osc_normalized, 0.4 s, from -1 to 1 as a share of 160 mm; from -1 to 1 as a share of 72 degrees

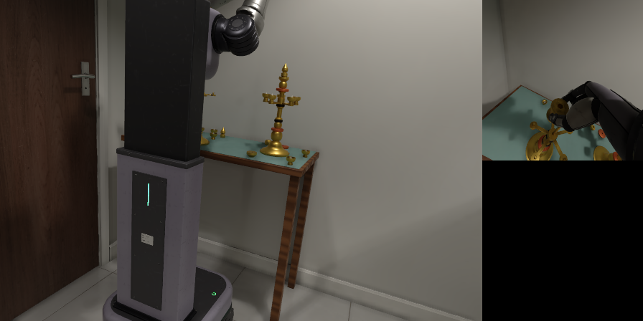R 356 187 1168, 4 44 -90, 100 -9 0, 8, tips 13 25 104, 14 52 105, 5 38 53, -8 36 47. Base. Camera -933 -593 1089, 90 35 -25, 38 -92 10

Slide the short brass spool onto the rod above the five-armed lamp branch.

[-0.002, 0.005, 0.000, 0.000, 0.000, 0.000, 1.00, 0.000, 0.000, 0.000, 0.000, 0.000, 0.000, 0.000, 0.000, 0.000, 0.000, 0.000, 0.000, 0.131, -0.222, -0.001]
